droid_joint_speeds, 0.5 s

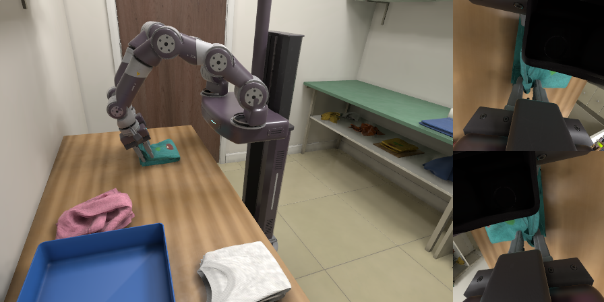R joints -15 51 8 89 13 53 -84, 413 -55 818, -37 8 -92, 93 0 -38, 24. L joints -15 49 12 87 12 53 -84, 414 52 817, -37 -8 -93, -93 1 37, 24. Torso joints 661. Base. Camera 490 1015 1326, -35 -82 -45, -93 36 5

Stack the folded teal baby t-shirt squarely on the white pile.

[0.00, 0.01, -0.01, -0.04, -0.01, -0.01, 0.00, 0.66, 0.01, 0.02, -0.01, -0.04, -0.01, 0.00, 0.01, 0.63, 0.000, 0.000, 0.000, 0.000]
